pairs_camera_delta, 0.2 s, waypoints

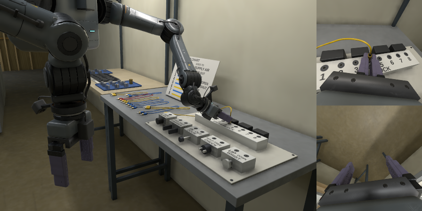R -187 139 544, -1 95 30, 23 -29 93, 94. L 315 59 1093, 85 43 30, 18 30 -94, 11. Base. Camera 456, 1 -95 -30

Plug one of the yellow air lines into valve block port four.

R: position x=+0 y=+0 z=-1 | L: position x=-4 y=+14 z=+5 rotation rx=-0.2 ry=-0.5 rz=+1.5 grip=-11 | base forward=+0 left=+0 turn_left=+0.0
